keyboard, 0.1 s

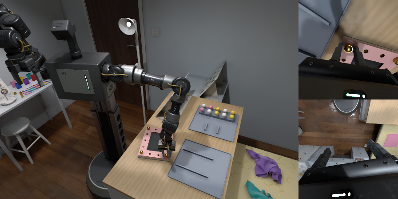R -587 428 769, 0 100 0, 98 0 -21, 110. L 53 1057 817, 0 100 0, -99 0 14, 33. Base. Camera 1100, -4 59 81, 100 6 0

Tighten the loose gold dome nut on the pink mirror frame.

L> a1 q11
